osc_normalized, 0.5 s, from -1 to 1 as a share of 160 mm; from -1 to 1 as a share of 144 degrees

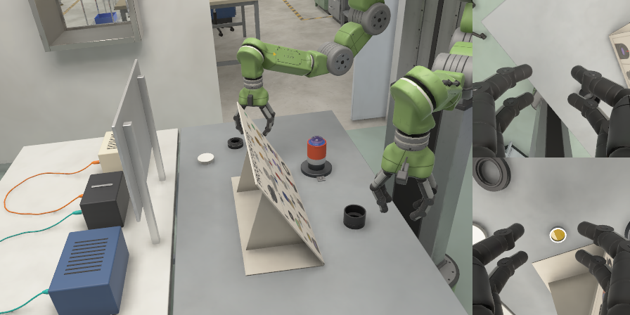R 454 -272 967, 4 0 -100, -62 78 -2, 58, tips 18 -37 147, 18 37 147, -18 37 146, -18 -37 146. L 539 338 1052, -1 0 -100, 43 -90 0, 42, tips 18 29 147, 18 -29 147, -18 -29 146, -18 29 147. Base. Camera 1182 727 1625, -46 -72 -53, -81 58 -8

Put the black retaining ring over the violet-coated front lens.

[0.017, -0.635, -0.237, -0.002, 0.013, 0.158, 0.07, 0.000, 0.000, 0.000, 0.000, 0.000, 0.000, 0.000, 0.000, 0.000, 0.000, 0.000, 0.000, 0.000, -0.002, 0.001, 0.000, 0.000, 0.000, 0.34, 0.000, 0.000, 0.000, 0.000, 0.000, 0.000, 0.000, 0.000, 0.000, 0.000, 0.000, 0.000, 0.000, 0.000, 0.000]
